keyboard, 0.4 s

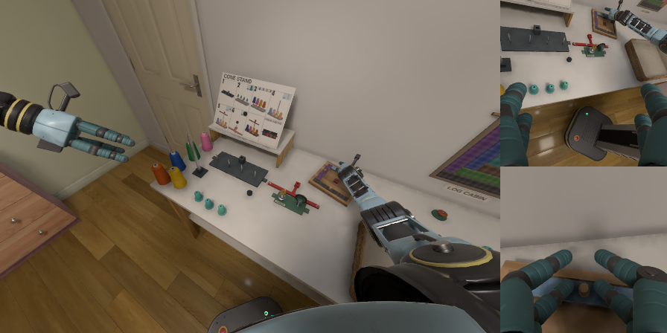R 516 652 589, 49 57 66, 80 0 -59, 22, tips 19 -19 131, 19 19 131, -19 19 131, -19 -19 131. L -310 263 313, 70 68 24, 63 -41 -66, 112, tips 19 66 131, 19 -66 131, -19 -66 131, -19 66 131. Base. Camera 698, 0 73 68, 100 0 0

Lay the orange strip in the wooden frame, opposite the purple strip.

R> r5 z3 middle 0 -1 -1 ring 0 1 0
